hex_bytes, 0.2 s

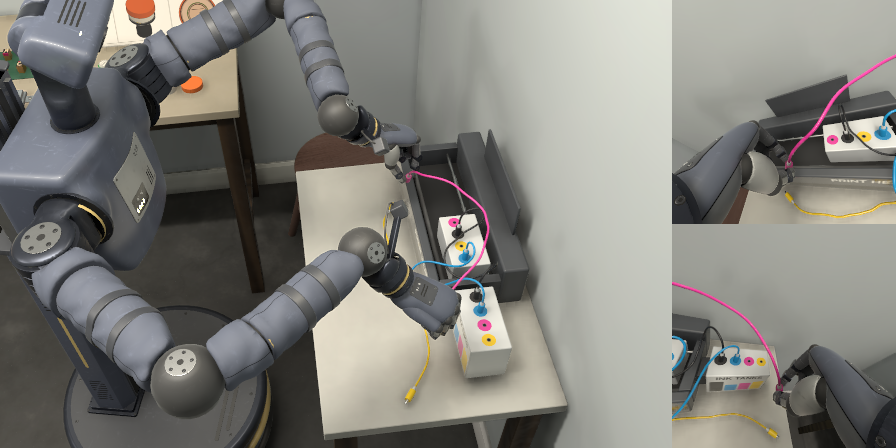R 139 1009 661, 13 98 15, 91 -6 -40, 0, tips 15 37 125, 16 59 126, 6 45 65, -10 43 58, -22 41 52. L 109 1010 1003, 19 98 -9, -84 11 -53, 1, tips 15 -36 124, 16 -58 126, 7 -45 64, -10 -43 58, -22 -41 52. Base. Camera 1190, -2 76 65, 100 3 0

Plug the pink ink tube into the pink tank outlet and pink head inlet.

88A8CD82881697F865FEB8008008007FC8098018008008008008008008008008008DC78283B7E799772EFF2800800800800800800800800800800800800800800800800800800
